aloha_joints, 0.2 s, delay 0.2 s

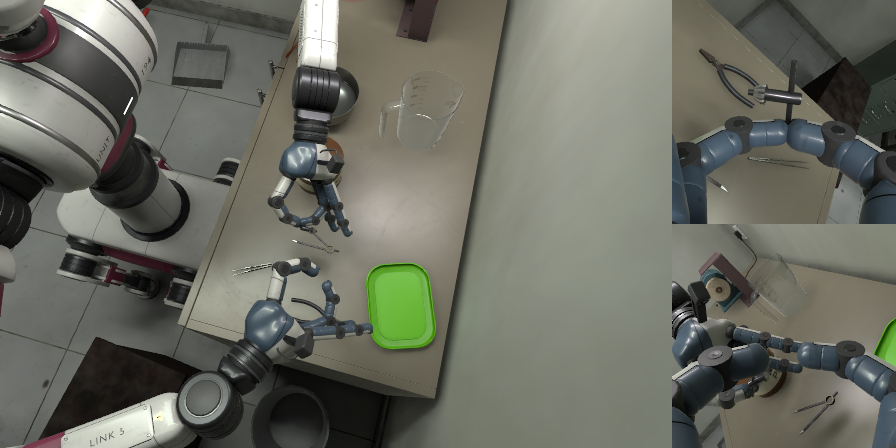R joints 103 71 84 108 164 32 -134, 593 -183 243, 38 91 -19, 73 -42 -54, 16, tips 0 -18 129, 23 103 129, 0 16 130, -23 103 129. L joints 104 34 80 111 -74 -20 107, 523 -91 162, 11 -88 -47, -78 -37 50, 0, tips 0 10 129, 23 -85 142, 0 -4 131, -23 -85 142. Torso joints 169. Camera 651 -337 905, -9 34 -94, 97 26 0
[1.822, 0.600, 1.392, 1.942, -1.286, -0.355, 1.868, 0.00, 0.000, 0.010, 0.129, 0.023, -0.085, 0.142, 0.000, -0.004, 0.131, -0.023, -0.085, 0.142, 1.795, 1.246, 1.471, 1.878, 2.861, 0.560, -2.341, 0.13, 0.000, -0.018, 0.129, 0.023, 0.103, 0.129, 0.000, 0.016, 0.130, -0.023, 0.103, 0.129, 0.169]

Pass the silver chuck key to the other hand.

[1.538, 0.635, 1.649, 1.846, -1.111, -0.309, 1.576, 0.00, 0.000, 0.006, 0.127, 0.023, -0.088, 0.140, 0.000, 0.003, 0.126, -0.023, -0.088, 0.140, 1.595, 1.075, 1.668, 1.726, 2.835, 0.723, -2.310, 0.13, 0.000, -0.018, 0.129, 0.023, 0.103, 0.129, 0.000, 0.016, 0.130, -0.023, 0.103, 0.129, 0.169]
